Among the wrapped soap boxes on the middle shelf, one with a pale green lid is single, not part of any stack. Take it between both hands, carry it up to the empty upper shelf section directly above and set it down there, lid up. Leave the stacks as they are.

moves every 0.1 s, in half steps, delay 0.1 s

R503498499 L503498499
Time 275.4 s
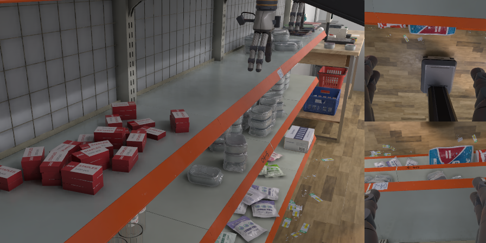C520 R613540622499600500454500411126t500425646i512574647m488574647e633490610 L561557529500600500545500589126t500575645i512426647m488426647e583503521

R501502490497506501500 L504500499504500501500
R499510477490514505500 L506502500511500505500
R495520461483524507500 L508506500518500508500
R493530450478534510500 L510510503524500512500
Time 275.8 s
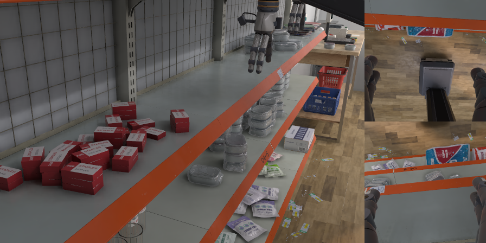C520 R612542619497600496449495414126t500425646i512574647m488574647e634491610 L561557530498600505545497589126t500575645i512426647m488426647e584504519

R490536438474542511500 L510514503529500513500
R490538430469546511500 L511516504533500515500
R490538426466546508500 L512518502535498515500
R487538427464546508500 L513518504535498515500
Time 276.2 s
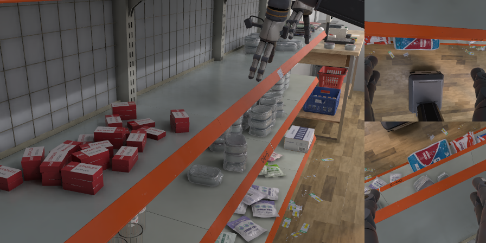C520 R609550605486597479427475436126t500425646i512574647m488574647e638499607 L563561531489596526546482587126t500575645i512426647m488426647e591509510

R485540428464546508500 L511518504533500515500
R484540430464546508500 L511520504533500515500
R484536436465542506500 L510518501532500512500
R484532443467536504500 L510516501528500511500
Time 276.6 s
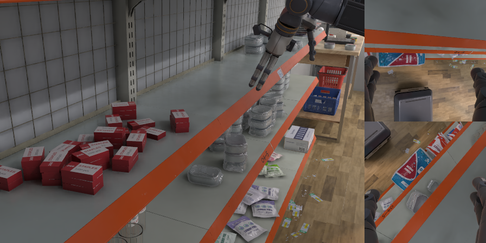C520 R605559589470587460412458476126t500425646i512574647m488574647e644514601 L565566533478584550548465580126t500575645i512426647m488426647e602521497

R487526456474530504500 L506512502522500509500
R491518468480522504500 L506510502517500507500
R495508482489512503500 L504504501510500503500
R499502491496504501500 L504502499504500501500
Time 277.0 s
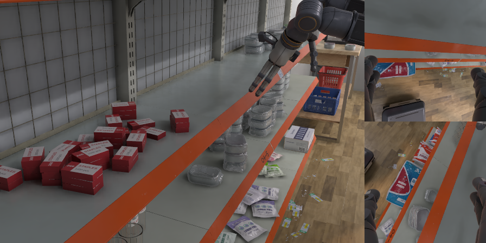C520 R602563581461579453411454497126t500425646i512574647m488574647e648521598 L565568534474576560550457575126t500575645i512426647m488426647e605527492

hold
R503498499500500500500 L503498499
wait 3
R504496499 L504496499
hold
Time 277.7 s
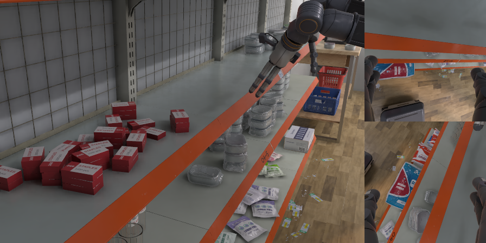C520 R602564581461579453411455498126t500425646i512574647m488574647e648522598 L565568533474575560550457575126t500575645i512426647m488426647e605527492

hold
L502496501
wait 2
R502502501 L503502499
R502510501e502514501 L503510499e498512499
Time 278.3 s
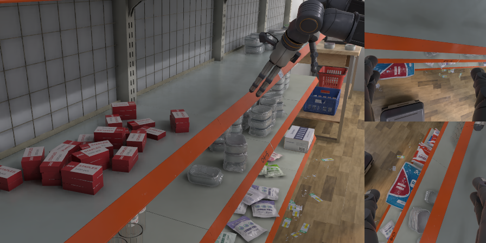C520 R602563581461579453411455498126t500425646i512574647m488574647e648522598 L566568534474575560550457575126t500575645i512426647m488426647e606527492

R502520501e502524501 L503520499e498522499
R503528499e502532501 L500528500e500532500
R503534499e500538500 L500534500e500538500
R503544499e500546500 L503544499e500546500
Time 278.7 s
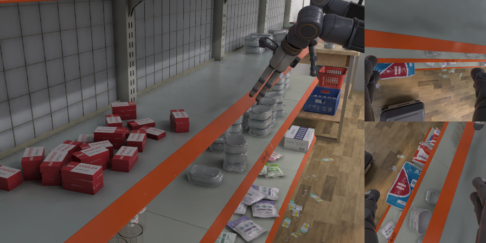C520 R602568581461579453411454498126t500425646i512574647m488574647e648526598 L566572533474575560550457575126t500575645i512426647m488426647e606531492

R503550499e500550500 L503550499e502550501
R503546499e500546500 L503546499e502548501
R502542501e500544500 L502542501e500544500
R500538500e500542500 L502538501e500542500
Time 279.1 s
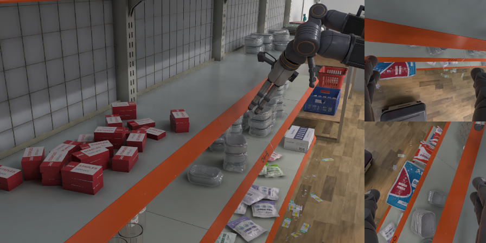C520 R602578581461579453411455498126t500425646i512574647m488574647e648536598 L566582533474575560550457575126t500575645i512426647m488426647e606541492

R502540501e500542500 L502540501e500542500
R503536499e500540500 L503538499e500540500
R503534499e500538500 L503536499e500538500
R501532498e500536500 L501532498e500536500
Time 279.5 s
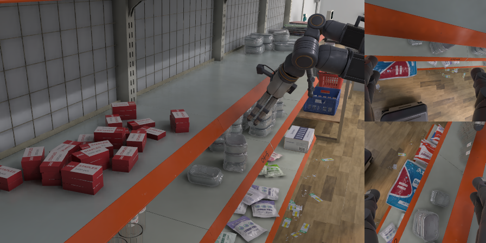C520 R602588581461579453411455498126t500425646i512574647m488574647e648546598 L566592534474575560550457575126t500575645i512426647m488426647e606552492

R500536500e500540500 L500536500e500540500
R502542501e500544500 L502540501e500544500
R503544499e502548501 L503544499e500546500
R503544499e502548501 L503544499e500546500
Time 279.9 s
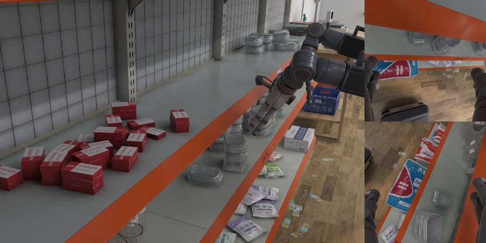C520 R602595581461579453411455498126t500425646i512574647m488574647e648553598 L566600534474575560550457575126t500575645i512426647m488426647e606558492

R503544499e500548500 L503544499e500546500
R502542501e500544500 L502540501e500544500
R502542501e500544500 L502540501e500544500
R502546501e500548500 L500546500e500548500
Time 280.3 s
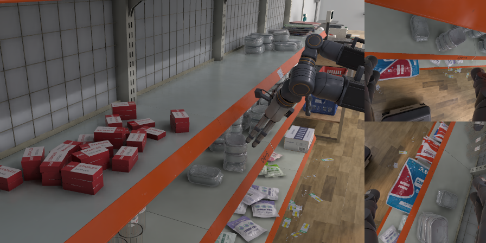C520 R602606581461579453411454498126t500425646i512574647m488574647e648565598 L566610534474575560550457575126t500575645i512426647m488426647e606570492

R503544499e500548500 L501546498e500548500
R501546498e500548500 L503546499e500548500
R501540498e500542500 L503540499e502542501
R502538501e500540500 L502536501e500540500
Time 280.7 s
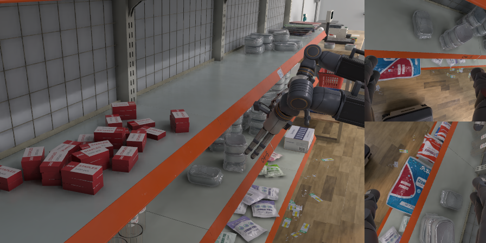C520 R602616581461579453411455498126t500425646i512574647m488574647e648575598 L566620533474575560550457575126t500575645i512426647m488426647e606580492

R502540501e502544501 L502540501e500544500
R502544501e502546501 L502544501e500546500
R503544499e500548500 L501546498e500548500
R503544499e500546500 L501544498e500546500
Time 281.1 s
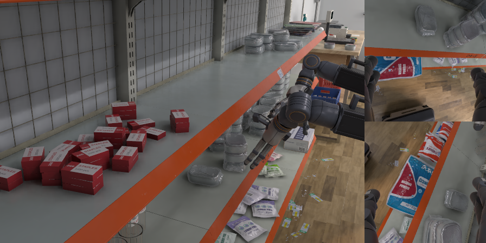C520 R602625581461579453411455498126t500425646i512574647m488574647e648584598 L566630534474575560550457575126t500575645i512426647m488426647e606589492

R501536498e500540500 L503536499e500540500
R500530500e500534500 L502530501e500534500
R502524501e500530500 L502524501e498528499
R503516499e502520501 L502516501e500520500
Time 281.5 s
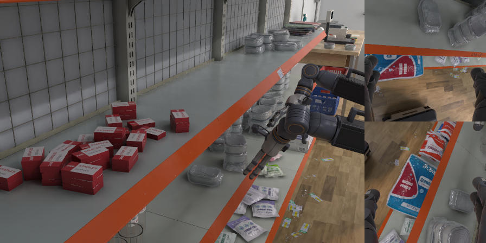C520 R602632581461579453411454498126t500425646i512574647m488574647e648590598 L566637533474575560550457575126t500575645i512426647m488426647e606595492

R503508499 L503508499
hold
hold
hold
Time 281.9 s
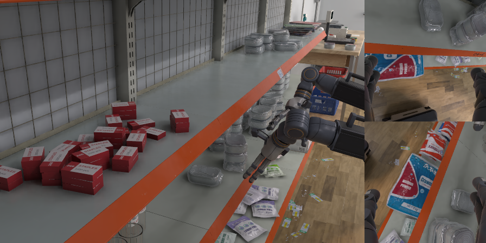C520 R602635581461579453411454498126t500425646i512574647m488574647e648593598 L566639533474575560550457575126t500575645i512426647m488426647e606598492

hold
R485506495491508501500 L493504510504502501500
R467516492482518503500 L485512522507504504500
R447526488474530504500 L479520535511506505500
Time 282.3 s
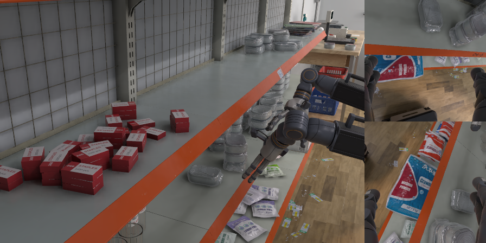C520 R600636580459577451411454503126t500425646i512574647m488574647e648594598 L565640535474574562551456574126t500575645i512426647m488426647e605599492

R436530482467538504500 L474524542515508507500
R427534479461542505500 L470526549517510507500
R421536479458544506500 L467526553517510507500
R419536483456546505500 L466526556515510507500
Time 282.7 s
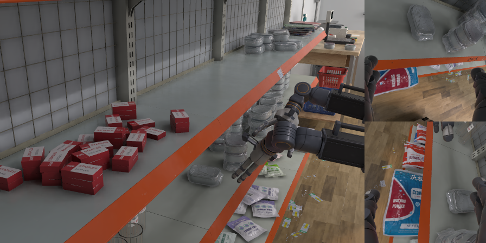C520 R583644576441561447420458542126t500425646i512574647m488574647e642609597 L558646546476565572559451565126t500575645i512426647m488426647e597608497

R419538485456546505500 L466526556513510506500
R419538490456546507500 L468524557513508506500
R420540496458548508500 L468522555513506506500
R424540503458548508500 L466520554511506505500
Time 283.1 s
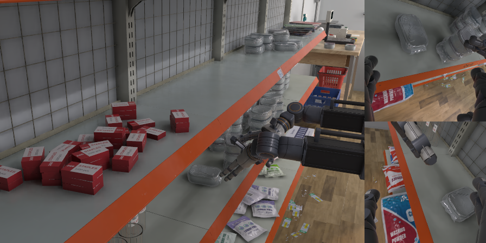C520 R566651575422542454441474576126t500425646i512574647m488574647e637625593 L550651558478557579564448556126t500575645i512426647m488426647e588617504

R426540508458546508500 L466520554509504505500
R431536514460544506500 L469516553507504504500
R438534518463540505500 L472512548
R448528519469534505500 L475508538501502503500
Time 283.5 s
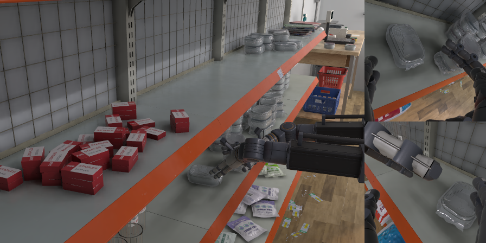C520 R551659578409527470468498595126t500425646i512574647m488574647e630639588 L543656569479553582567447552126t500575645i512426647m488426647e580622512

R459524519476528503500 L480504531501502503500
R471516514482520503500 L484502524
R480510511487514502500 L490500518
R490504505493508502500 L495498509
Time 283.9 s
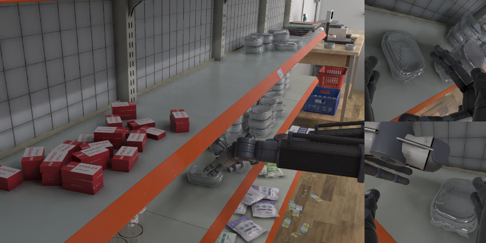C520 R543664581404522481483512598126t500425646i512574647m488574647e625645585 L540657575479553583568448551126t500575645i512426647m488426647e576623517

hold
hold
hold
R495502509 L496502513497500497500
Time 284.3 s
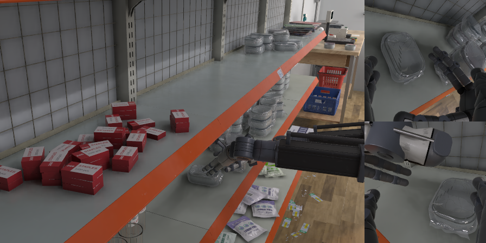C520 R543664582404521482484513598126t500425646i512574647m488574647e625646585 L539657575479553583568448551126t500575645i512426647m488426647e576623517

R490510518 L490508531494498492500
R483522528501500503500 L484516545493496489500
R480530531503500505500 L480524550492496487500
R480538529 L478536543490496486500
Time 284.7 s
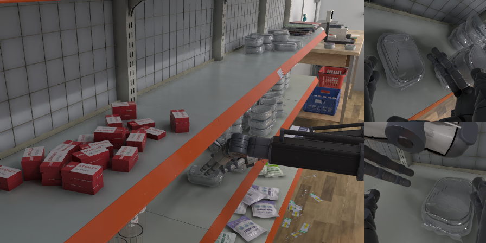C520 R539669587404520482484511598126t500425646i512574647m488574647e622651589 L536661583482558579563445554126t500575645i512426647m488426647e571624526

R483544520501500503500 L482542530491496489500
R491542510 L489540515495496494500
R497536503 L494536506499498497500
R500526500 L499526502
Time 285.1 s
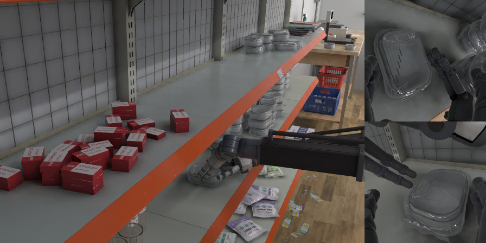C520 R537677590404519482484511598126t500425646i512574647m488574647e619657592 L533669588483562577559444558126t500575645i512426647m488426647e567628531

R500518500 L502518501
hold
L501500498
hold
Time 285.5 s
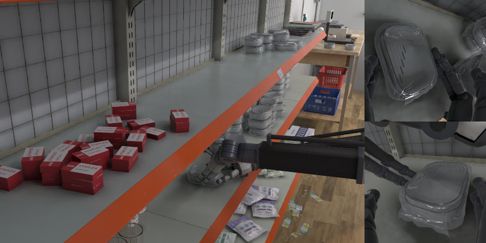C520 R537680590404519482484511598126t500425646i512574647m488574647e618661592 L533672588484562577559444558126t500575645i512426647m488426647e566632532

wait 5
L500496500
hold
hold
hold
R499498491 L506498508
R495498482 L507498517
R494498479 L509496519
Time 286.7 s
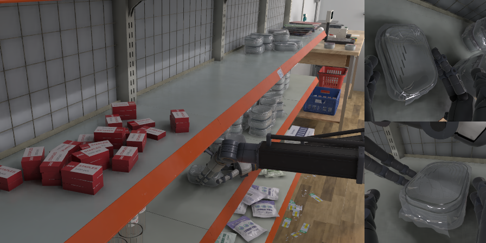C520 R537680589404519482484511598126t500425646i512574647m488574647e618661592 L533672588483562577559444558126t500575645i512426647m488426647e566632532

R495496482 L507496517
hold
Ri500495502m500494502 L506496508i500504502m500505502
R500492494i500494503m500492503 L505492506i500506503m500507503
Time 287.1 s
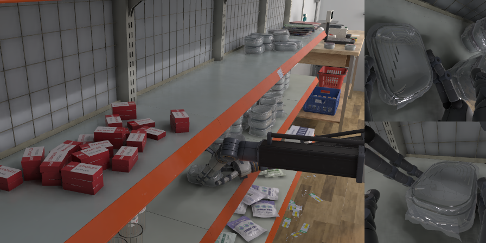C520 R536680586403519483485510598126t500425646i512579645m488579644e618661589 L534672591483563576559445559126t500575645i512422645m488421645e567631534

R500484494i500493503m500491504 L505486506i500507503
R500476494i500492503m500491504 L505476506i500508503m500509503
R500472494i500491503m500490504 L506472506i500509503m500510504
R500478494i500491503m500489504 L506480506i500510503m500510504
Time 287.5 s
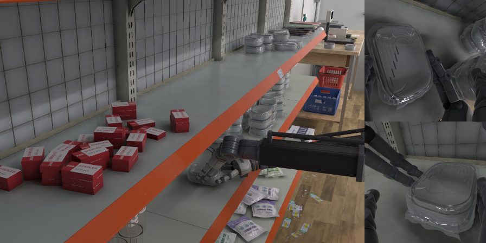C520 R536678587403519483485511598126t500425645i512578645m488579645e618658589 L534669591483563576559445559126t500575645i512422645m488422645e567628534

Ri500490504m500488505 L506490506i500510503m500510504
Ri500490504m500488505 Li500510504m500511504
Ri500490504m500487505 Li500510504m500511504
R499496489i500490504 L506496506503502499500m500512505
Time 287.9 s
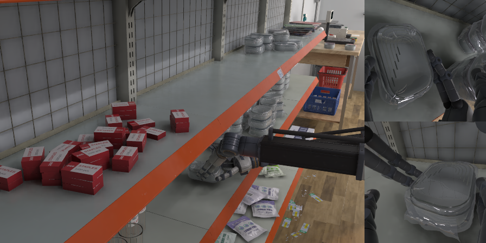C520 R536676587403519484485510598126t500425645i512576645m488577645e618657589 L534668590482563576559445559126t500575645i512424645m488423645e568628534

R508492480499496502500i500490504m500487505 L515492498i500511504
R520486469i500489504m500486505 L526486485m500512505
R537476455499494502500 L541476471504500499500m500513505
R547468443501492503500 L554468460504498501500i500511504
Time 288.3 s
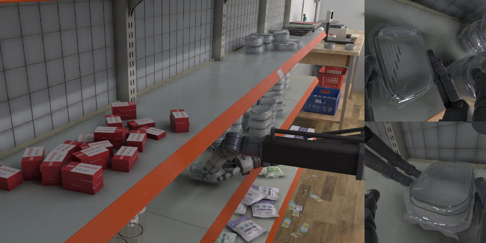C520 R539675584403519484485510598126t500425646i512575646m488576646e622655586 L536666587482563575558445560126t500575646i512425646m488424646e572626530

R559458432501488503500m500486504 L566458449504496501500i500511504m500513504
R565450426501486504500 L572450443504494501500
R567442425499482504500i500489504m500486504 L575442442504490501500m500513504
R567436427499480504500 L574436445504488501500i500510504
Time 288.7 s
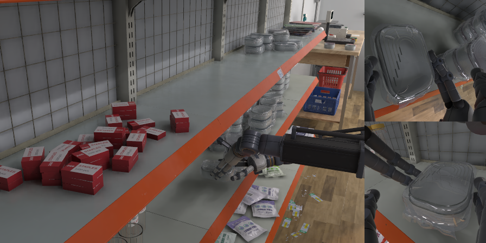C520 R549668574404518480481509598126t500425646i512574646m488575646e632650580 L547659577477562575556446562126t500575646i512426647m488425647e584621522

R563430432499478502500 L572432451504486501500
R562426436500474500500m500486504 L567428454504484499500m500513504
R561420439498474499500m500486505 L562422456503482497500
R558418441499474497500 L559420458504482495500
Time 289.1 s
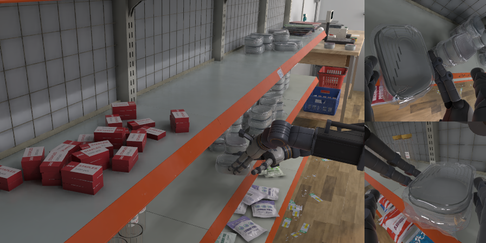C520 R564653560407517467468509594126t500425646i512574647m488575646e646636574 L561644563466562571548446570126t500575646i512425647m488425646e607607510

R558416443499472496500i500489503m500485505 L559418460504482495500
R555414444500472494500 L557416459504482493500
R555412446498474493500 L554414462504484493500
R552412447498476493500 L551414464504484493500
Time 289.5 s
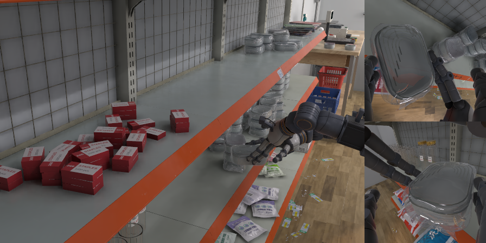C520 R576636551414520453454510588126t500425646i512574646m488575646e654621572 L572628552458564565534445576126t500575646i512426647m488426646e622594503

R552410449500478494500 L549412465504486493500i500511503m500514504
R549408450499478496500 L546408466504488493500
R546404454499482497500m500484505 L543404469506490495500
R540400458498484499500 L539400476504494499500
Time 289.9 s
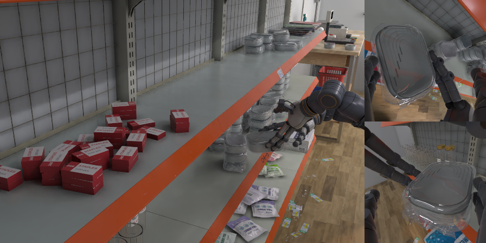C520 R585620543420524444446512583126t500425646i512574646m488575646e658609570 L581612544454565560524444579126t500575646i512427647m488426646e630583500

R532396466497488501500 L531396487504496501500i500509503
R520392477497490503500i500490504 L520392496505500504500m500513505
R504392493498494506500 L507392513504502508500
R489394507498496508500 L492392527503504509500m500513505
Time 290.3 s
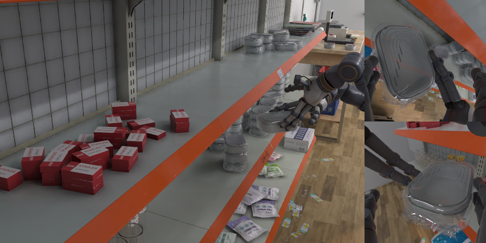C520 R591597538423523440441511580126t500425646i512574647m488574646e661589569 L587589539451565558520444580126t500575646i512426647m488426646e636562498

R473402521497498510500 L475398540504506508500
R458410529497498510500 L460408548504508508500
R441430540498500508500m500484505 L444430560504508508500
R430448549496500505500 L432448569504508508500
